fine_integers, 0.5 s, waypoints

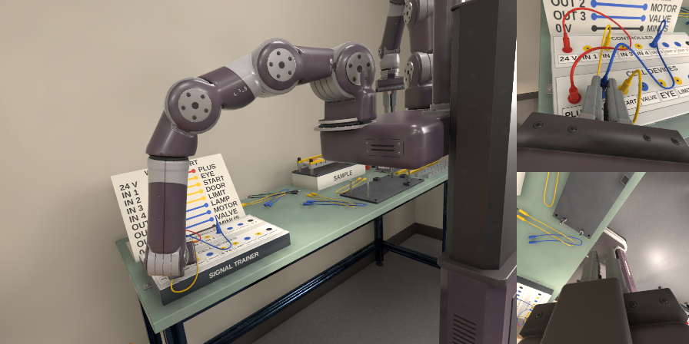R 299 -398 1180, 1 0 -100, -70 -71 0, 13. L 345 513 899, 83 -30 -47, -34 -94 0, 10. Base. Camera -327 679 1240, 81 -54 -22, -57 -81 -12
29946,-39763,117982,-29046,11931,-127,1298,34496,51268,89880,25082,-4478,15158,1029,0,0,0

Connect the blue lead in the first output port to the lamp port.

29918,-39818,117969,-29035,11926,-110,1298,34421,51140,88593,25099,-4466,15157,29,-4,-6,0
